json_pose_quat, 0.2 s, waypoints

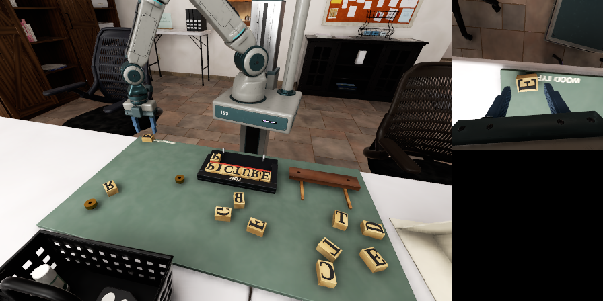R 384 -323 65, 0 -1 -100, -32 95 -1, 58. Base. Camera 927 263 476, -75 -32 -57, -40 92 1
{"arm": {"position": [0.384, -0.323, 0.065], "rotation": [0.002, 0.164, -0.987, 0.003], "gripper": 0.058}, "base": [0.000, 0.000, 0.000]}

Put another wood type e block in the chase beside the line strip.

{"arm": {"position": [0.385, -0.324, 0.046], "rotation": [0.000, 0.168, -0.986, -0.001]}}
